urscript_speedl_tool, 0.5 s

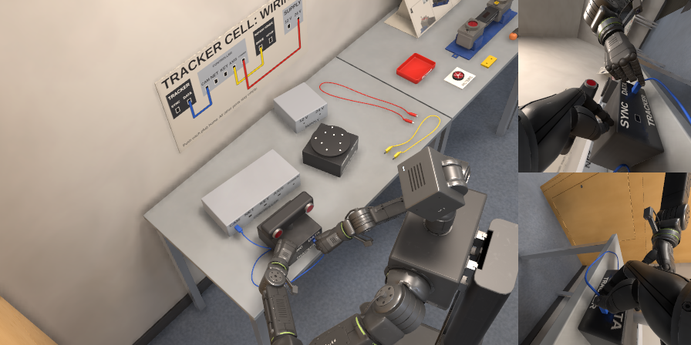R 35 1618 894, -35 83 43, -76 1 -65, 0, tips 15 32 105, 14 44 106, 6 38 53, -9 35 47, -18 35 43. L -76 1573 866, -10 79 60, -55 46 -70, 0, tips 8 -40 102, 17 -41 105, 5 -37 58, -8 -35 51, -18 -34 46. Base. Camera 1663, -9 79 60, 99 11 0

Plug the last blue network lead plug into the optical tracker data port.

speedl(in_tool([0.000, 0.000, 0.002, 0.00, 0.00, 0.00]), a=5) # right
rq_move(255) # right
set_thumb([-0.001, -0.010, 0.004]) # right
set_index([-0.002, 0.011, 0.006]) # right
set_middle([0.000, 0.001, 0.003]) # right
set_ring([0.000, 0.000, 0.002]) # right
set_little([-0.001, -0.002, 0.002]) # right
speedl(in_tool([-0.001, 0.000, 0.001, 0.00, 0.00, 0.00]), a=5) # left
rq_move(255) # left
set_thumb([0.000, 0.000, 0.000]) # left
set_index([0.000, 0.000, 0.000]) # left
set_middle([0.000, 0.000, 0.000]) # left
set_ring([0.000, 0.000, 0.000]) # left
set_little([0.000, 0.000, 0.000]) # left
set_base([0.001, 0.000, -0.001])
